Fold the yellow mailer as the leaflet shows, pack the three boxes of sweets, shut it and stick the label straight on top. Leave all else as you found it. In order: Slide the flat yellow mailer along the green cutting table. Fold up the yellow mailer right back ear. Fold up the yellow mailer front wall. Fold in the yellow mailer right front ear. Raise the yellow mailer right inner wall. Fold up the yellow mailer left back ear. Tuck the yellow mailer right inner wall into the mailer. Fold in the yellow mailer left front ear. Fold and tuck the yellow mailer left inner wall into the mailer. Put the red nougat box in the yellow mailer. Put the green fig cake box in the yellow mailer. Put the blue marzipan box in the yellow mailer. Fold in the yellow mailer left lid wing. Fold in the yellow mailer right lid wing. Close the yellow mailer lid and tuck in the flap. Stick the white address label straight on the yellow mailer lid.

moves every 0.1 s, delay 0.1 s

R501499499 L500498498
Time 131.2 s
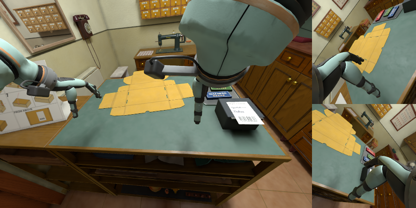C540 R522551297500600500536500593081t513490603i518589604m503590605e582500244 L439559317500600500464500407081t513510603i518411604m503410605e373550264 E522525

E490507
R500498498 E465523
R500498498 L501498499 E437542
E421553
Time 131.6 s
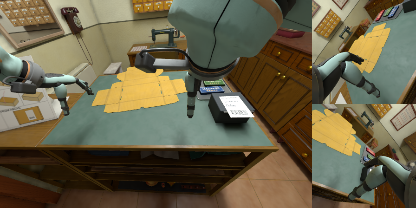C544 R517549299500600500528500596081t513490603i518589604m503590605e580499250 L432558312500600500472500404081t513510603i518411604m503410605e370548254 E517528

E427549
E452532
hold
hold
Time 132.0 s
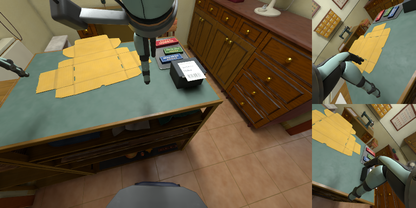C555 R496544302500600500501500600081t513490603i518589604m503590605e570494272 L411553292500600500499500400081t513510603i518411604m503410605e367543219 E501539

hold
hold
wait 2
B500501501
B498508507
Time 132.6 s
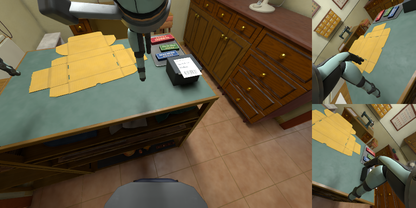C556 R494544302500600500500500600081t513490603i518589604m503590605e569493273 L409552290500600500500500400081t513510603i518411604m503410605e367543217 E500540

B494520517
B490533528
B487544537
B484552543
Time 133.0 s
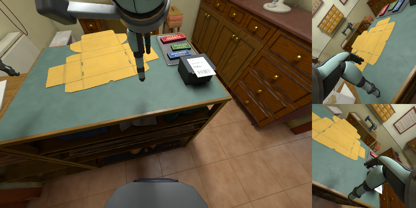C556 R493544302499600500500500600081t513490603i518589604m503590605e571493272 L409552290499600500500500400081t513510603i518411604m503410605e367543219 E500540

B483557547
B482557549
B483555547
B485549542
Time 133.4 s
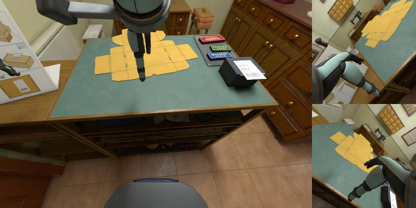C556 R494544302501600500500500600081t513490603i518589604m503590605e575493273 L409553290500600500500500400081t513510603i518411604m503410605e371543220 E500540

B488541535
B491529525
B495516514
hold
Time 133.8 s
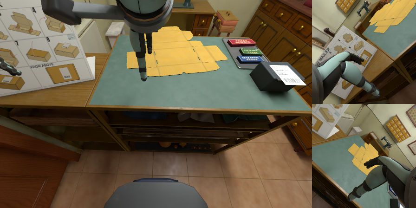C556 R495544302501600500500500600081t513490603i518589604m503590605e574494274 L411553290501600500500500400081t513510603i518411604m503410605e370542219 E500540

hold
hold
hold
hold
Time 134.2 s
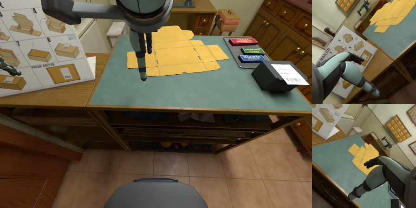C556 R494544302500600500500500600081t513490603i518589604m503590605e569493273 L409552290500600500500500400081t513510603i518411604m503410605e366542217 E500540

hold
hold
hold
hold
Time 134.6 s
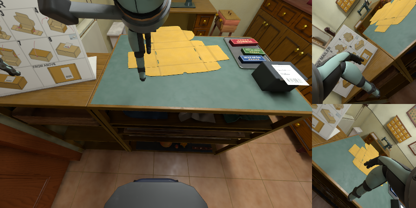C556 R494544302500600500500500600081t513490603i518589604m503590605e570493274 L410552290500600500500500400081t513510603i518411604m503410605e367543217 E500540

hold
R500497498 L500497498
R500491497e499492496 L500491497e500491498
R501484497501500500500e499483492 L501484497501500500500e501481495
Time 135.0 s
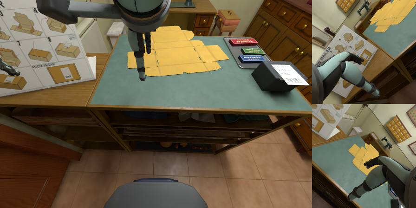C556 R494543302500600500500500600081t513490603i518589604m503590605e570493273 L409552290500600500500500400081t513510603i518411604m503410605e367543217 E500540

R502478497e499477491 L502478497e501473493
R502475497e498475491 L502474496e501468493
R501471498e498473489 L501470498e502465494
R501475499e498476491 L501475499e502468494
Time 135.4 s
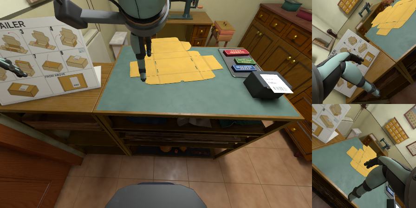C553 R494544307500600501500499600081t513490603i518589604m503590605e569495275 L409553296500600501500501400081t513510603i518411604m503410605e367544221 E500540

R502479500e499479494 L501479500e501471494
R501480500e499479494 L501479500e501471494
R501480500e498479494 L501479499e501471493
R502480499e498479494 L501479499e502471494
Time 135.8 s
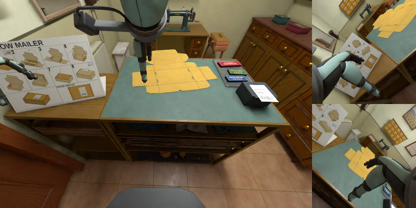C550 R494547314500600500500500600081t513490603i518589604m503590605e568496278 L409556302500600500500500400081t513510603i518411604m503410605e368542225 E500540

R501479499e498479494 L501479499e502471495
R501480500e498480495 L501480499e502472495
R501480500e498480495 L501479499e502471495
R501480500e498480495 L501479500e502470495
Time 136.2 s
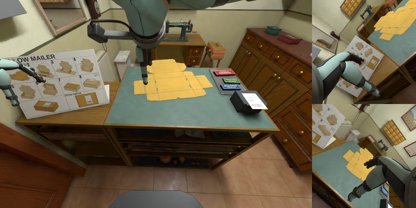C548 R494549320500600500499500600081t513490603i518589604m503590605e568498281 L409558308500600500500500400081t513510603i518411604m503410605e369540228 E500540

R502480500e498480496 L501479500e502470496
R502480500e498480496 L501480499e502470496
R501484500e497481497 L501483499e502470495
R501490500e497486499 L501489500e502477497
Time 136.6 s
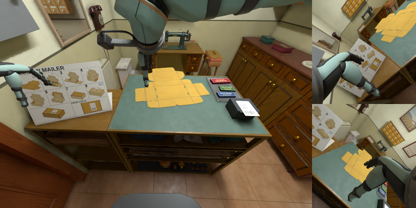C545 R494552326500600500500500600081t513490603i518589604m503590605e567499283 L409561314500600500500500400081t513510603i518411604m503410605e369538231 E500540

R501496500499500500500e498494500 L501495500500500500500e501490500
Le501499502
hold
L502497499500500500500
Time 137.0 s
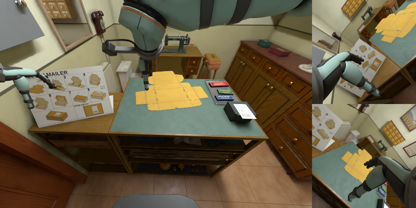C545 R494555328501600499500501600081t513490603i518589604m503590605e566499285 L409563316500600500500500400081t513510603i518411604m503410605e370536232 E500540

L502497498
hold
R499499497499500503500
R492503495495502508500e501505505
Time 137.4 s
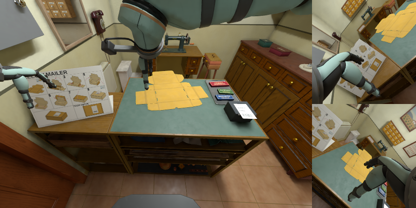C545 R494554327500600499500501600081t513490603i518589604m503590605e566499284 L409563316500600500500500400081t513510603i518411604m503410605e370536232 E500540

R484508492490504515500e502510508
R475510487483506524500e505517513
R466508483476510532500e508523517 L501498499
R460501482469515539500e509529520
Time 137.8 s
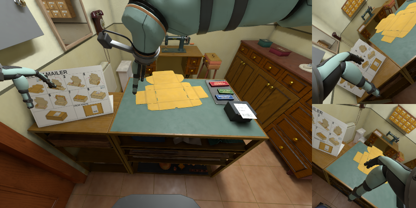C545 R484558323472594481504521598081t513490603i518589604m503590605e568504288 L409563316500600500500500400081t513510603i518411604m503410605e370536232 E500540

R457490483461520545500e512536521
R460475489452526550500e515543521
R468459504442531553500e517549520
R483448525432534555500e519553517
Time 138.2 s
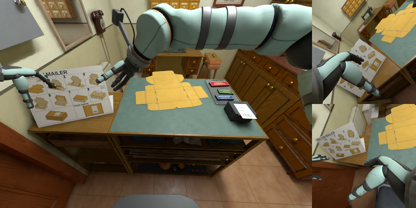C545 R463550317414530459498578563081t513490603i518589604m503590605e572518297 L409563316500600500500500400081t513510603i518411604m503410605e370536232 E500540

R504446550424537556500
R530455575418537556500
R557476593414535557500
R580505601413533559500
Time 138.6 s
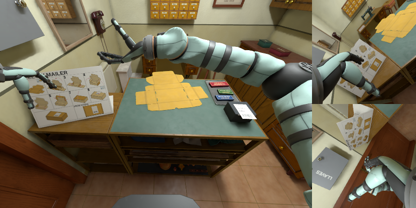C545 R469527345425444535435572476081t513490603i518589604m503590605e581542302 L409563316500600500500500400081t513510603i518411604m503410605e370536232 E500540

R597538598415533561500
R609564584422534561500
R614582563431535558500e521555481
R611593539440536553500e520547478
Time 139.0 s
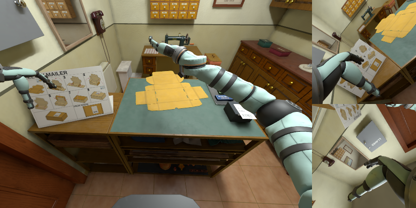C545 R514549387495505600408461498081t513490603i518589604m503590605e590567298 L409563316500600500500500400081t513510603i518411604m503410605e370536231 E500540

R600595516449536547500e518541476
R586589498456534541500e515535476
R571579486463531535500e512529478
R555565481471526527500e509522481
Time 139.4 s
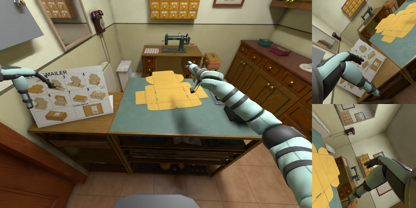C545 R555591392510575565465442573081t513490603i518589604m503590605e599585288 L409563315500600500500500400081t513510603i518411604m503410605e369536231 E500540

R541549481478521520500e507516485
R527532484485515513500
R514516490492508506500
hold
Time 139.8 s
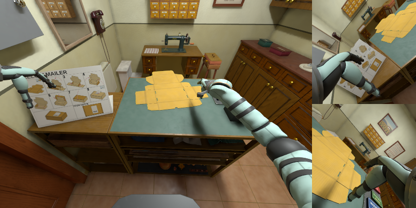C545 R570611384501592538502462592081t513490603i518589604m503590605e603592281 L409563316500600500500500400081t513510603i518411604m503410605e369536231 E500540

R501499499
hold
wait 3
R501497498
hold
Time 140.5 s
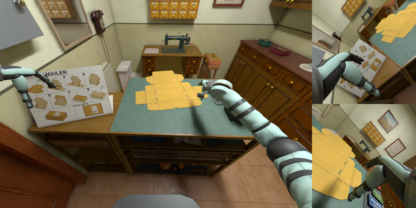C545 R570612384501593537503463593081t513490603i518589604m503590605e603593280 L409563316500600500500500400081t513510603i518411604m503410605e370536231 E500540

hold
hold
Le499502502
Le498509506
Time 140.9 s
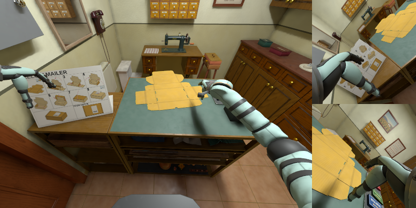C545 R571612384501593537503463593081t513490603i518589604m503590605e603593280 L409563316500600500500500400081t513510603i518411604m503410605e370536232 E500540

Le496517509
R500498499 L500499498e496523513
Le497528517
Le499532521
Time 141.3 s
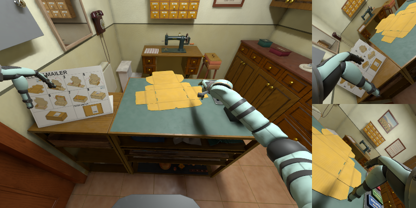C545 R570612384501593537503463593081t513490603i518589604m503590605e603593280 L409563316500600500500500400081t513510603i518411604m503410605e368544235 E500540

Le501534522
Le503527520
hold
Le502504506
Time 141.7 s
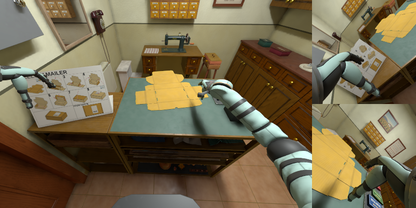C545 R570611383501593537503463593081t513490603i518589604m503590605e603592280 L409563315500600500500500400081t513510603i518411604m503410605e368557244 E500540

hold
hold
L501500500m500501500
R500501501t500501500i500499500m500499500 L506505505501500500500i500501500
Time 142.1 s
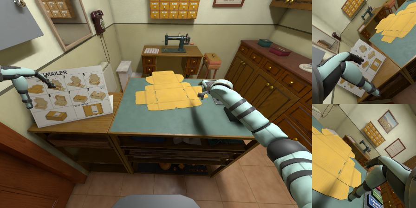C545 R570611384501593537503463593081t513490603i518589604m503590605e603593280 L409563316500600500500500400081t513510603i518411604m503410605e368559245 E500540

R500503503501500500500t500502501i500498501m500497500 L514511511502500500500t500498501i500502501m500502500
R501506505t500505501i500497501m500498500 L524518519504500500500t500494501i500503501m500502500
R501509507501500500500i500496501m500498500 L532523526505500500500t500498501m500502500e512523532
R501509509502500500500t500504501i500497501 L537526529506501499500t500497501i500503501e518530537
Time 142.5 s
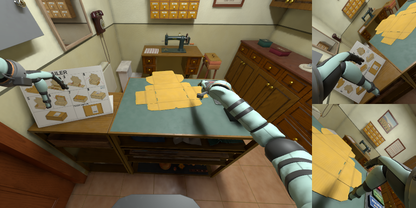C545 R571614386501592538503462592081t513493604i518587605m503588605e602593281 L417570323500600504500504400081t513508604i518413605m503412605e370561250 E500540

R501509509t500510502i500494502m500497501 L538527529506501499500t500491503i500507502m500503501e523533537
R501509508502500500500t500503500i500496500m500495500 L538526528507500500500t500498500i500502500m500504500e526534535
R500509508t500503500i500498500 L538526529507500500500t500493501i500504501e529534532
R501509508502500500500t500500499i500500499m500496500 L538527529506501500500t500503499i500496499m500501500e532534528
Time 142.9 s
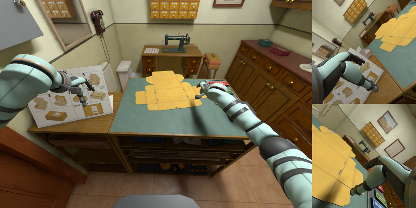C545 R571619390502592540503460591070t513499605i518580606m503584606e599594282 L433582336500599512500512401072t513502605i518419607m504416606e379574266 E500540

R501509508t500502499i500499499m500495500 L538527529506501500500t500499499i500498499m500504500
R500510508502500500500t500503500m500495500 L538527529507500499500
R500509508t500504500i500497500m500495500 L538528529507500499500t500498499m500505500
R500509508502500500500t500504500i500495500m500495500 L537528529507501500500t500498500i500502499
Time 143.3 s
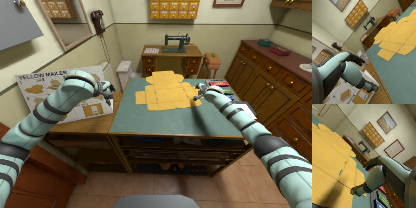C545 R571624394501590543503457590065t513501605i518579605m504578605e595595284 L450594350501598521499521402070t513501605i518418606m504420605e393587277 E500540

R500508508t500504500m500495500 L537527529507501500500t500497500i500503499m500504500
R500508508502500500500t500504500i500496500m500495500 L537528528507500500500
R500508508t500504500i500496500m500495500 L537528529506500499500t500496500i500505500m500504500
R501506506501500500500i500496500 L537528529506501499500t500496501i500503501m500501500
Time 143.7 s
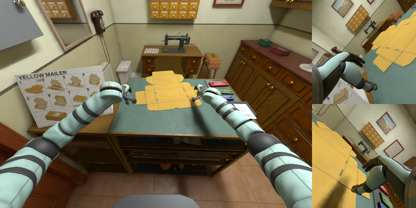C545 R571629399501589545503455589055t513506605i518574605m504573605e591595287 L466607363500596529498529404063t513498604i518421605m504424605e408595283 E500540

R500504503t500503500i500498500m500499500 L536527529507501500500t500488500i500509501m500504500
Rt500512499i500493500m500496499 L536528529507500500500t500497500i500504500m500503500
Rt500502500i500499500m500499500 L536528529507500499500t500494500i500504500
Rt500499500i500499500 L536527528506501499500t500502500i500498500m500502500e541494513
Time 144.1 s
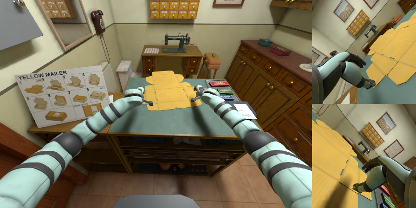C545 R571631400501589545503455589043t513513604i518569606m504569605e588594288 L483619377501593538498538407050t513491605i518428606m504427605e424598289 E500540

Rm500502500 L534526526506501500500t500501500i500499500m500501500e543490512
Rm500501500 L526520521505500500500t500495499i500504499m500502499e539491508
Rt500498500 L517513514503500499500t500500499i500499500m500502500
L508506506502500499500t500499500i500499500m500501500
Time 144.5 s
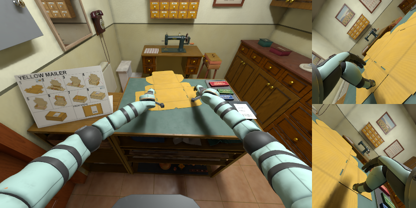C545 R571631400501589545503455589047t513510605i518569605m504570605e588594288 L496629388501590544497544410047t513489605i518429605m504429605e441595293 E500540

Lt500503500i500501500m500501500
hold
L498499499
Lt500501500
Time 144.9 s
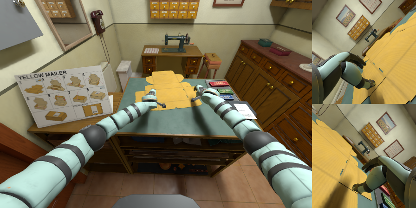C545 R571630400501589545503455589048t513509605i518569605m504570605e588594288 L497630389501589546497546411048t513491604i518430605m504430605e445594294 E500540

hold
hold
hold
L498498497
R498497498 L497497497
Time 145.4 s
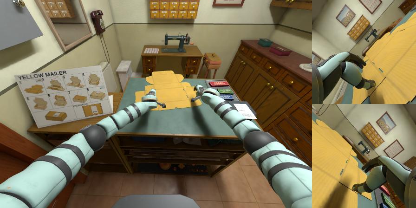C545 R571631400501589545503455589048t513509605i518569605m504570605e588594288 L497631389501589545497546411048t513491604i518430605m504430605e445594294 E500540

L498497498
hold
L499498498
hold
R499499499 L499499498
R499502498 L499502498
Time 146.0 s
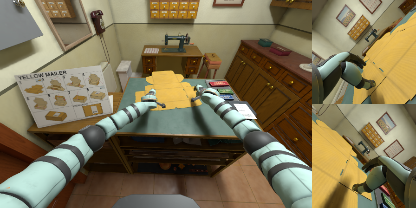C545 R571630400501589545503455589048t513509605i518569605m504570605e588594288 L497630389501589545497545411048t513491604i518430605m504430605e444594293 E500540

R500506497 L500507498
R501512496501501500500 L501512498
R501515496 L501514498
R500513497 L500513498
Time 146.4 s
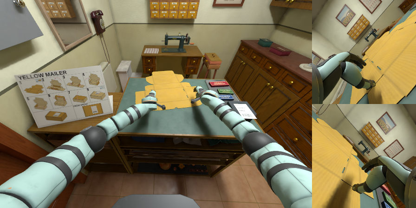C545 R571634400502589545503455589048t513509605i518569605m504570605e587596287 L497634389501589545497545411048t513491604i518430605m504430605e446595293 E500540

R500510498 L500511498
R499506498 L500507498
R500505498 L499505498
R500504500
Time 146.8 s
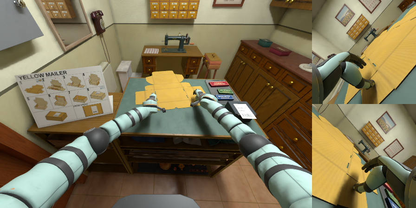C545 R571639400502589546504454589046t513511604i518569605m504570605e585597288 L498639389502589546497546411046t512489604i518430605m504430605e448596293 E500540

Rt500496500 Lt500505500
Rt500495500 L499503502t500506501
Rt500494500 L499503502500500500500t501507501
Lt501507501
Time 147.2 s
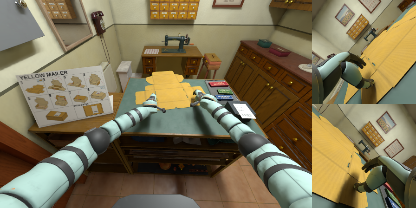C545 R571639400501589546504454589045t512512604i518569605m504570605e585597289 L498639389502589545497545411045t512487604i518430605m504430605e449596294 E500540

R499503500t500493501 L498504500t501508500
R497503497t501492501 L496504498500500500500
R495503492499500500500 L493504495499500500500t501509500
R491503484498500500500t502489501 L489503489499500500500t499511500
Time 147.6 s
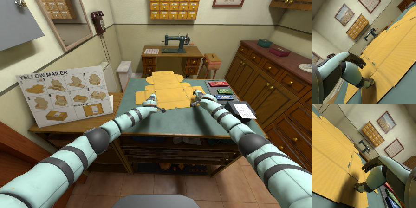C545 R571639399502589545504455589043t511514604i518569605m504570605e585598288 L497639389502589545497545411044t514486604i518430605m504430605e447597293 E500540

R486502477497500500500t503486501 L485502483498500500500t498514500
R482502470497500500500t503484500 L481502478497500501500t496515500e473511492
R480503466496500500500t504483500 L478503476496500501500t496516500e470511490
R479504466496500500500t504483499e506515481 L477504475496500500500t495515500e471511488
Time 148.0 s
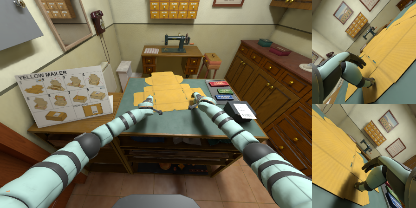C545 R566639390501591542503458591042t511515605i518569605m504570605e589604281 L492639382502591542497542409044t516487604i518430605m504430605e437601290 E500540

R479504467496500500500t504483499 L476504475495500500500t495515500e471511486
R479505467496500500500t504483499 L476504475495500501500t494515499e473510485
R479505467495500500500t503484499 L476505474496500501500t494515499e473509485
R479505467495500500500 L476506474496500501500
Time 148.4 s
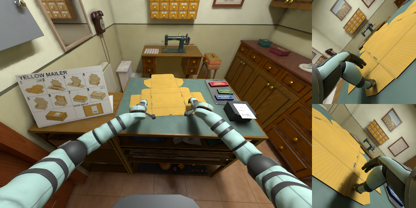C545 R557639376502593537503463593046t512511604i518569605m504570605e591610273 L483639371502594535497535406047t514490605i518430605m504430605e425605284 E500540

R478505466496500500500t503484499 L476506474495500501500
R478506466496500500500 L477506473495500501500
R479506466495500500500 L478505473496500501500t496508499
R481506465495500501500t504485499 L481504472496500501500t497506499
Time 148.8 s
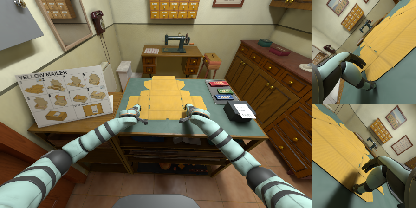C545 R549639362502595531503469595048t512509604i518569605m504570605e590616266 L474640360502596529497529404052t512495605i518430605m504430605e414608277 E500540

R484506465496500501500e496512482 L485504472496500501500t497505499e482502484
R488505468496500500500e498509483 L490504475496500501500t497505499
R492505472496500500500t504486499 L494503479497500501500t498505499
R496505479 L497502484
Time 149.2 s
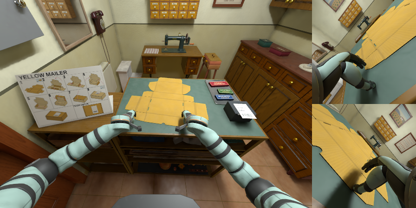C545 R542640347501597524503476597048t513509604i518569605m504570605e588621259 L468641349501597523497523403050t511493605i518430605m504430605e407609271 E500540

R498503486498500500500t503488498 L499500489499501501500t499505499
R500494494t501496499 L499493495t500505500
R502486501501500500500t498500500i500499500m500498500 L498486502t501499500i500502500m500502500
R504481512503500500500t497506501 L496481513502500500500t502495501
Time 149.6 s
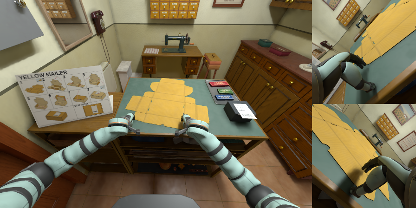C545 R541640341501598520504480598058t516499603i518569605m504570605e587623255 L467640344501598520496520402054t510496604i518430605m504430605e405610268 E500540

R508483522503500499500t497510501i500496500m500496500 L494482522504500500500t502494500i500504500m500504500
R512488530504500499500t499503501i500499500m500499500 L491488531505500500500t502494500
R513494536506500500500t500510500i500494499m500496499e508485520 L490494537505500500500t501495500i500505500m500505500
R514497538506500500500t500503500i500497500m500497500e507484521 L489497539505500499500t501495500
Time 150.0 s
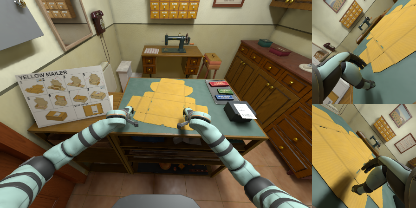C545 R545634351501597525503475597048t513506605i518567606m504567605e588620262 L464634353501597525496525403045t512491604i518434605m504434605e405606273 E500540

R515497538506500500500t500508500i500495500m500495500e504485520 L489497539506500499500t500495500i500505500m500505500
R515497538506500500500i500496500m500496500e501485520 L489496539507500500500t500496500
R514497537506500500500t499508500i500495500m500495500e499485520 L489496538506500500500t500496500i500505500m500505500
R514496537506500500500t500504500i500496500m500496500e497485521 L489497538506500500500t500496500
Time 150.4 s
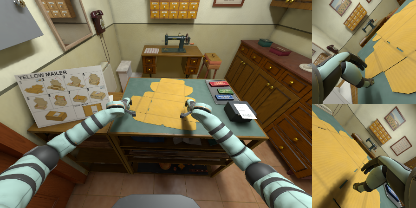C545 R551633368501595533503467594037t513513605i518562605m504562605e590613270 L459633371501595532496532405034t513486604i517439605m504439605e408601279 E500540

R513496535506500500500t500505500i500496500m500496500e495485520 L490497536506500500500t500496500i500503500m500503500
R510497526505500500500t500505500e495488515 L493498527504500500500t500496500
R506497516503500500500t500504499i500498500m500499500e496491511 L495498516503500500500t500498500m500499500
R503498507t500510498i500493499m500497500 L498498506t500494499i500505499m500502500
